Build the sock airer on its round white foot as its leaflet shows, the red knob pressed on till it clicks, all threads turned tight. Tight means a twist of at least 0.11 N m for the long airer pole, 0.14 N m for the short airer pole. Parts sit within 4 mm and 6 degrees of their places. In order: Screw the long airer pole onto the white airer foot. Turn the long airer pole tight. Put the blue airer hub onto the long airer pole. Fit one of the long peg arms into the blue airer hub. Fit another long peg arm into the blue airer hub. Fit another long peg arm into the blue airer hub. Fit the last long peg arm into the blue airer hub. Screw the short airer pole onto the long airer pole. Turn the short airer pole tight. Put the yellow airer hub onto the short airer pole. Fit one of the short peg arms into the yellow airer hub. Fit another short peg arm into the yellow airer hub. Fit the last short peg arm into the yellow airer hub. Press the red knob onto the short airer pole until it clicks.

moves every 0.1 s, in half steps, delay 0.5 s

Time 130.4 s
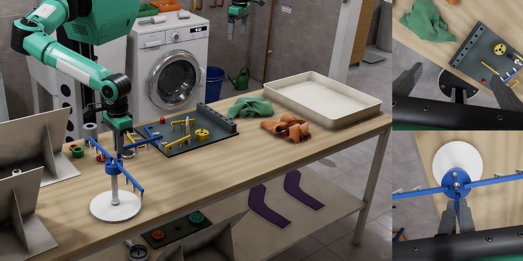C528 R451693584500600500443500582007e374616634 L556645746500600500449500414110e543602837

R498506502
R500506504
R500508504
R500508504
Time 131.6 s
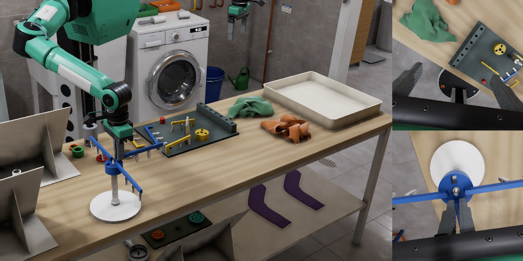C528 R451700584500600500443500582007e376618634 L556645746500600500449500414110e543602837

R498496502
hold
hold
hold
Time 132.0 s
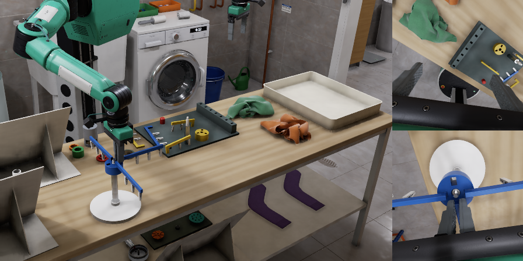C528 R451701584500600499443501582007e376619634 L556645746500600500449500414110e543602837

hold
hold
R500498504500500500512 L486488499500502500500
R500496504 L470482491500504500460
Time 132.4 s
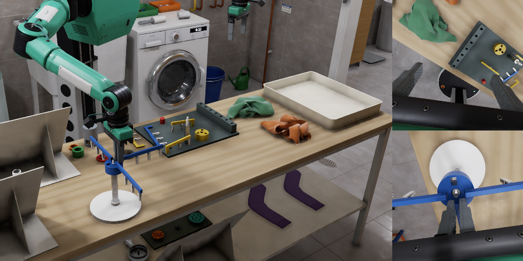C528 R451701584500600500443500582007e376619634 L556645746500600500449500414110e543602837

R498484502 L447498480500506500460
R498470504500496500500 L429524471500508500460
R500454508500482498500 L415548467500512500460
R505442514500464496500 L409560466498514500465e498524458
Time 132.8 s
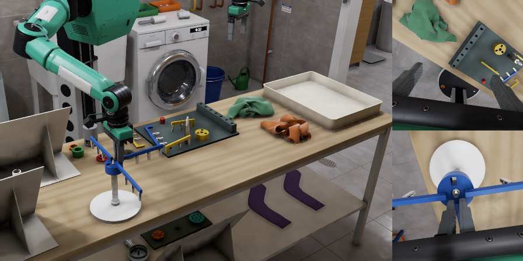C528 R451701584500600500443500582019e376619634 L554644745499600500448500414110e543602837

R507440528502444496500 L411564466498516500500
R510440540502428494500 L411568466500516500500
R512448546502424492500 L415570465500518500500
R514456545502422492509 L415572465500518500500
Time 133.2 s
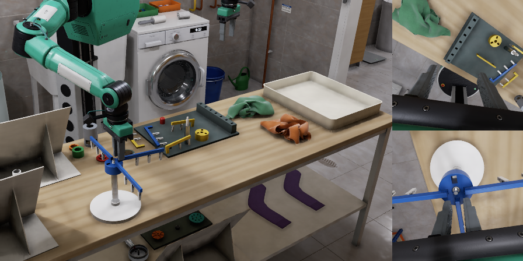C528 R451695584501600500438500579019e374617634 L540649739500600501443501418045e543604831

R514462545500422490500 L415572465498518500500
R514466545500424488500e490490500 L417574467498520500500e484538441
R512468546500422488500 L415576467498520500500e480536439
R512468546498422488500 L417576467500520500500
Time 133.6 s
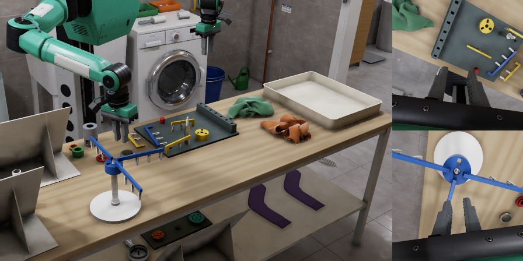C528 R454682593506600503405504532019e369614635 L518667730500600501432501427031e542611821

R512472544496424488500 L419578469500518500500
R514472541493424486500 L421578469498518500500
R514474543493422484500 L423580469498518500500
R512474544493422484500 L423582469500516500500
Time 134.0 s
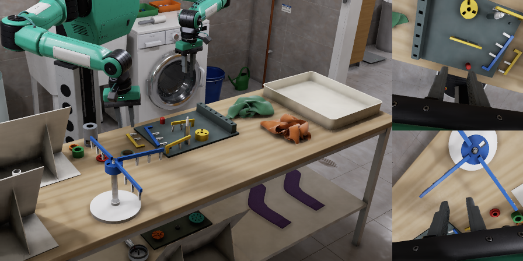C528 R457675602511599508405513472028e365613635 L499684722500600500422500438031e538619808

R512476544491424484500e496494500 L425584471498516500500e454550442
R512478544489424482500 L431584473498514500500e452548448
R512476544489424482500 L445576480498510500500e456546460
R512476544489426482500 L457566486498508500500
